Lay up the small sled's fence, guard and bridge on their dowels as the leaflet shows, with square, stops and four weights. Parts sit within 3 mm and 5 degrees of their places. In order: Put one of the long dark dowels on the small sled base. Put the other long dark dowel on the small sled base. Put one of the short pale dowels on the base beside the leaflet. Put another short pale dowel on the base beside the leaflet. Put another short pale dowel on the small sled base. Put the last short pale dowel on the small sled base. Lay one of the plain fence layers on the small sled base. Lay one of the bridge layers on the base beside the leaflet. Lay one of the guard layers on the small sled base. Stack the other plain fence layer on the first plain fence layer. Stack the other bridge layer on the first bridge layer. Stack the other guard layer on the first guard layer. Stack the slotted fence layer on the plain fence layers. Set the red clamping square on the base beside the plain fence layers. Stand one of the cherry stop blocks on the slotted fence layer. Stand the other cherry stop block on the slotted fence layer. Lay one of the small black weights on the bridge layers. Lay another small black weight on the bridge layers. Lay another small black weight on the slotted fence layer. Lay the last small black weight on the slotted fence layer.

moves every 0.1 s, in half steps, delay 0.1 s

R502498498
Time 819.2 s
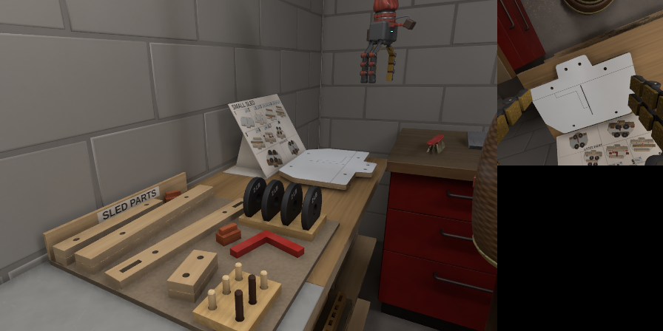C517 R607511517500600500426500433132e650378446

B500500502
B502501508
B504503517
B505505527
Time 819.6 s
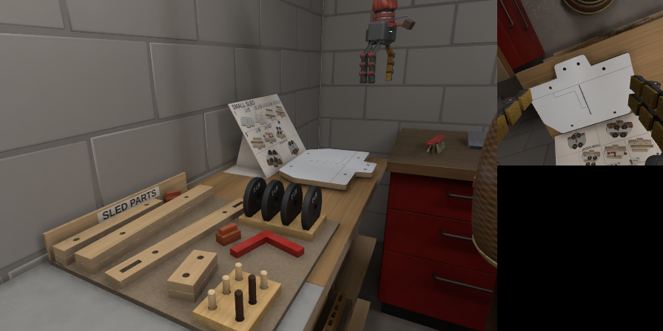C517 R604511516500600500428500431132e648378446

B507507536
R500496496 B509508544
B510509551
B511510558
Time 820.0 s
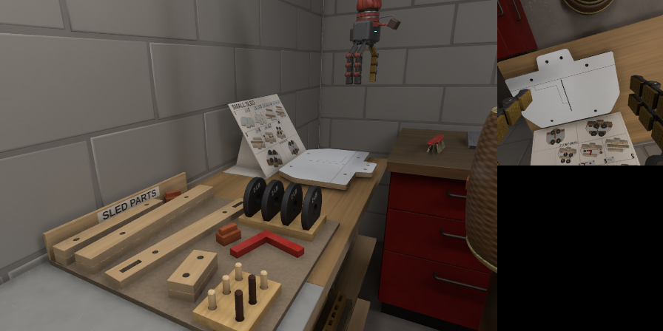C517 R586511506501600500436500423132e639378442

B513512565
B514513571
B514514576
B515515581
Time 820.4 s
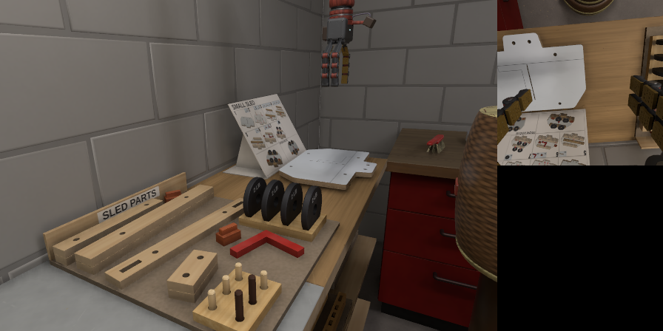C517 R560511487501600500453500412132e625378434

B516515584
B516516586
B516516587
B517516587
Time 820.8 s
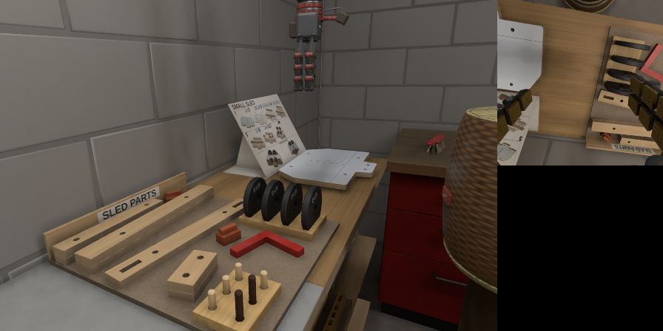C517 R534511456501600500475500403132e610378421

B517516587
B516516585
B516515582
B515515579
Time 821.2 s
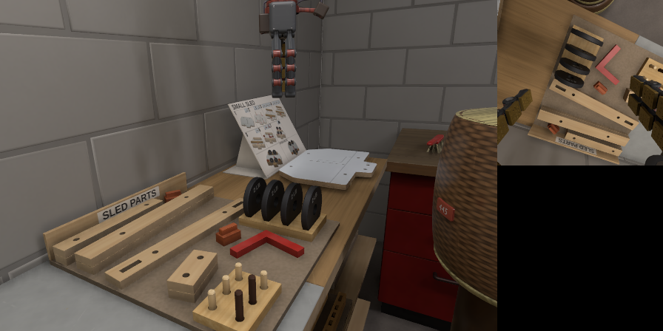C517 R515511415501600500502500400132e598378404

B514514575
B513513569
B512511563
B511510556
